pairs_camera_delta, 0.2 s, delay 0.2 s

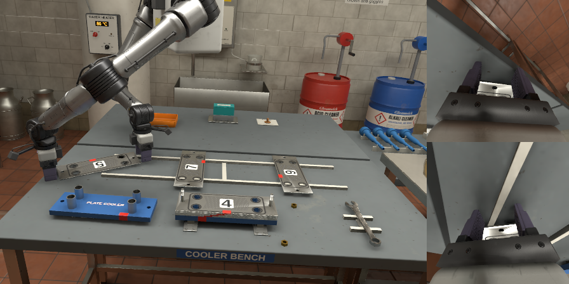R -278 50 1343, -5 89 44, 48 41 -78, 59. L -576 107 1189, -7 90 43, -48 -41 78, 59. Base. Camera 606, 5 -92 -39

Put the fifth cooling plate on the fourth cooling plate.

R: position x=-14 y=-4 z=-10 rotation rx=-0.2 ry=+0.0 rz=+0.0 | L: position x=+14 y=-8 z=+6 rotation rx=+0.0 ry=+0.0 rz=+0.1 | base forward=+0 left=+0 turn_left=+0.0
